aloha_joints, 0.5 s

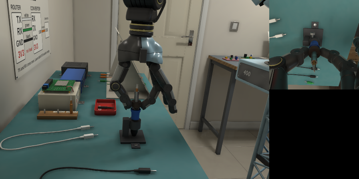R joints 41 42 62 122 129 -49 57, 594 69 963, 0 0 -100, -100 7 0, 20, tips 0 -22 175, 30 95 176, 0 21 177, -30 95 176. Torso joints 522. Camera 717 628 1186, -19 -93 -31, -98 18 6
[0.722, 0.725, 1.085, 2.125, 2.247, -0.853, 0.990, 0.13, 0.000, -0.022, 0.175, 0.030, 0.095, 0.176, 0.000, 0.021, 0.177, -0.030, 0.095, 0.176, 0.522]

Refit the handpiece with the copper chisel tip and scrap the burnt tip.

[0.581, 0.593, 0.870, 2.124, 2.450, -0.733, 1.790, 0.04, 0.000, -0.005, 0.168, 0.030, 0.094, 0.177, 0.000, -0.004, 0.166, -0.030, 0.096, 0.176, 0.522]
